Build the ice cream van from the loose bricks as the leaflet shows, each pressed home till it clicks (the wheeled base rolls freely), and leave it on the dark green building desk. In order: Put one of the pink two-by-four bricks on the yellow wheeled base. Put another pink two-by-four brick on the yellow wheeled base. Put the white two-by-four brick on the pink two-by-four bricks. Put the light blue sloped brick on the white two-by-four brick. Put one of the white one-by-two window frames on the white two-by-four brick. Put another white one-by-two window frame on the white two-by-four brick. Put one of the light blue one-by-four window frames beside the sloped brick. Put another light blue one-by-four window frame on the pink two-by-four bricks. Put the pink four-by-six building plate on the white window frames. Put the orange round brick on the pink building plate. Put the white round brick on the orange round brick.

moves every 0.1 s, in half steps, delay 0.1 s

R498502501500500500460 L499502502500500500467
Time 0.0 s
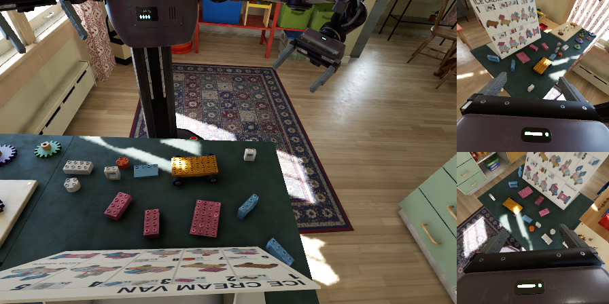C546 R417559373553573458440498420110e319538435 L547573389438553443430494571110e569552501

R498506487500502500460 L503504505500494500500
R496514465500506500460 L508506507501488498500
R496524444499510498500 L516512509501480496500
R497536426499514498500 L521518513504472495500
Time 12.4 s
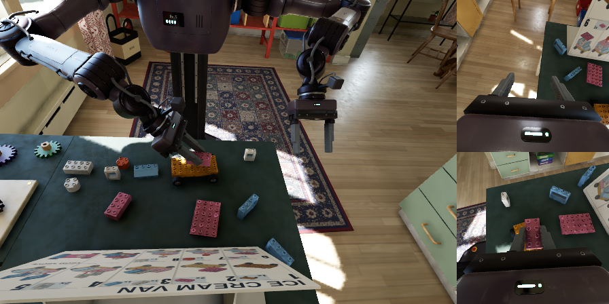C546 R495620359572569497496500400030e380574400 L564605355511571430401500485077e602552464

R515508537500470500500
R510508527500478500500
R505510520500484500500
R501514510
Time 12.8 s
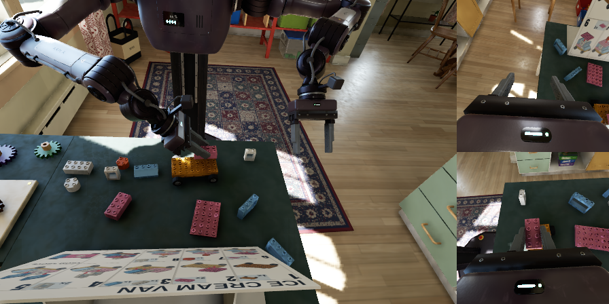C546 R498622366571569511516500401030e384573398 L564605355511571430401500485077e602552464

R500516502500498500500
R500512502
hold
hold
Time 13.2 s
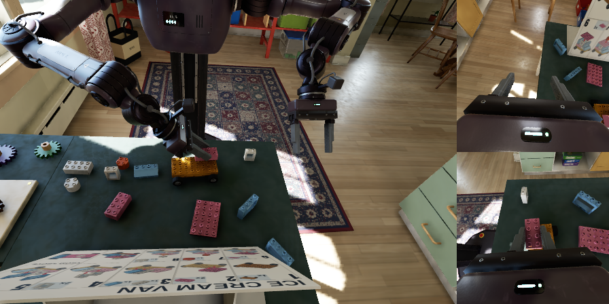C546 R498624367571570513518500402030e386573397 L564605355511571430401500485077e602552464

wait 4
R496508500
R494514500
R496512500
R498508500
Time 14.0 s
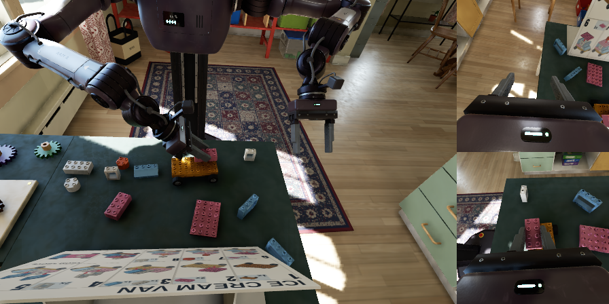C546 R498626366571570513518500402030e385574398 L564605355511571430401500485077e602552464

hold
R498504502
hold
R498504502
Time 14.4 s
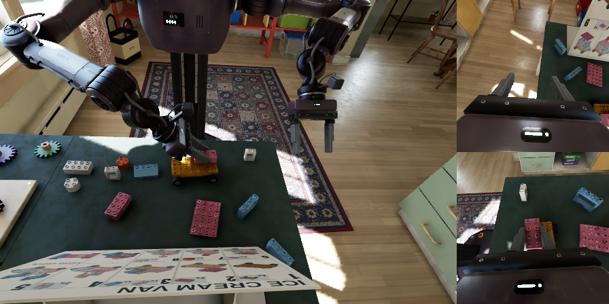C546 R498627366571570513518500402030e386574398 L564605355511571430401500485077e602552464

R498506502
R498508502
R498512502500500502500
R496518502
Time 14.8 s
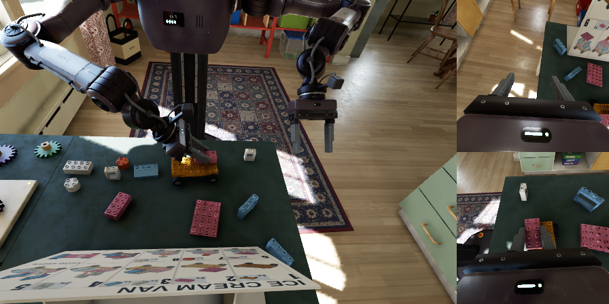C546 R498627366571569513518500402030e386574398 L564604355511571430401500485077e602552464

R496524502498500504500
R494530502
R494536500500500506500
R494538500503500508500
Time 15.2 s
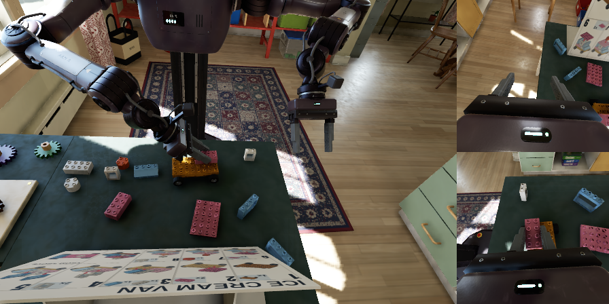C546 R498628366571569512518499402030e386575398 L564604355511571430401500485077e602552464

R494536500501500508500
hold
R492524501500500506500
R492514501500500504500
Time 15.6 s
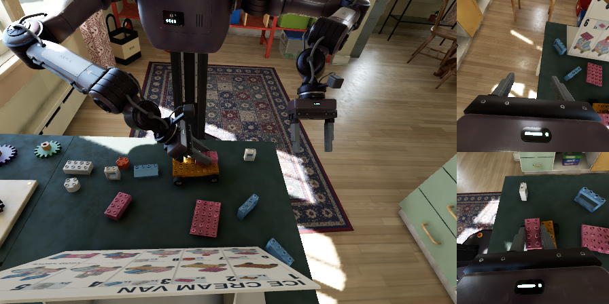C546 R498628366571569513518499402030e387575398 L564604355511571430401500485077e601553464

R494508502
R496504502500500502500
hold
hold
